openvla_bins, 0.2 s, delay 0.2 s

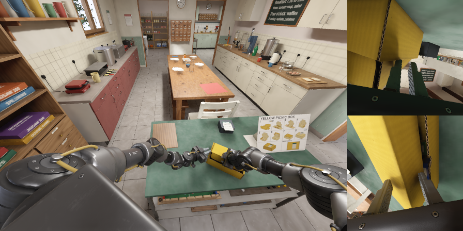R 343 283 796, 8 29 95, -43 87 -23, 49. L 255 259 875, 82 -9 56, -51 -54 66, 14. Base. Head 32 40. Camera 841, 0 -77 -64

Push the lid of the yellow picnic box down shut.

122 137 124 111 122 135 163 128 128 128 128 128 128 32 128 128 128 128 128
